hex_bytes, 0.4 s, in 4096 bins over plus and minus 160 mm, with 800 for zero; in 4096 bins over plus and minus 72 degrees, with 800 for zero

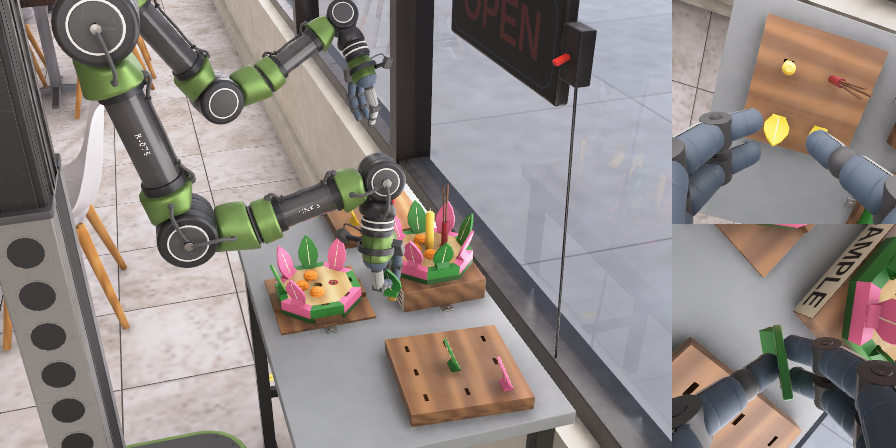R 70 848 1260, 17 90 41, 34 -44 83, 0, tips 0 -10 144, 12 7 146, -12 7 146. L 46 722 1760, 9 99 7, 44 2 -90, 28, tips 0 23 146, 12 -22 147, -12 -22 147. Base. Camera 986, -2 50 87, 100 4 0

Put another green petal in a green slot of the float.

C6E82D88980294C566FED8008008008008008008008008008017FC801800800800C78800800800800800800800800800800800800
